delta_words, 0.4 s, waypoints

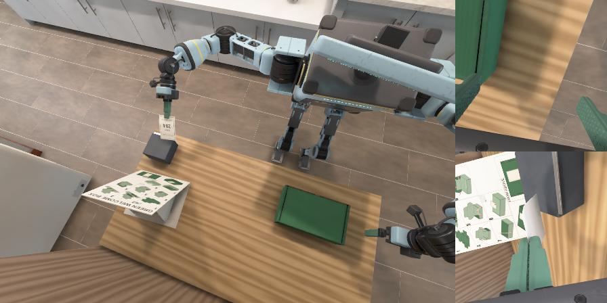R -326 794 471, -13 55 -82, 15 83 53, 0. L 478 798 -33, -10 99 -1, 95 9 -31, 110. Base. Camera 1771, -7 94 35, 100 7 0

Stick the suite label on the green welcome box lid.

R right 145 up 33 near 71 tipaway 18 ccw 5 tipright 3 close 1 L right 1 B500500500
